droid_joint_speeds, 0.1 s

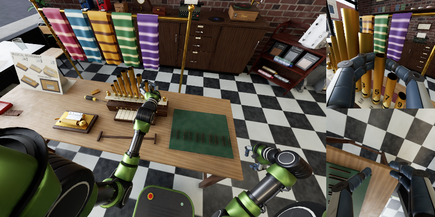R joints 40 -6 129 35 -98 125, 392 -407 71, 5 -8 -100, -90 -43 -1, 39, tips 0 -29 145, 12 28 146, -12 27 146. L joints -8 0 118 -1 -28 90, 661 229 269, 85 53 1, 53 -85 -1, 19, tips 0 18 144, 12 -19 146, -12 -19 146. Torso joints 551. Base. Head 11 52. Camera 106 14 770, 61 12 -79, 20 -98 0

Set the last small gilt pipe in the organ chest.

[0.00, 0.00, 0.00, 0.00, 0.00, 0.00, 0.69, 0.000, 0.000, 0.000, 0.000, 0.000, 0.000, 0.000, 0.000, 0.000, 0.00, 0.01, 0.03, 0.00, -0.07, 0.00, 0.96, 0.000, 0.091, 0.046, 0.000, -0.088, 0.040, 0.000, -0.084, 0.044, 0.000, 0.000, 0.000, 0.00, 0.00, 0.00]
